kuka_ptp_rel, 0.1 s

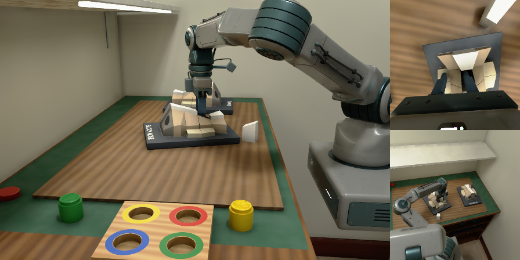R joints -46 63 -93 113 64 82 102, 495 -87 59, 0 0 -100, -21 98 0, 40. Torso joints 390. Base. Camera 409 924 334, 10 -95 -30, -99 -10 0

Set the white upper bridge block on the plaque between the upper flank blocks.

PTP_REL {A1 -0.25, A2 -1.07, A3 -1.05, A4 -0.74, A5 -1.41, A6 0.80, A7 0.08}
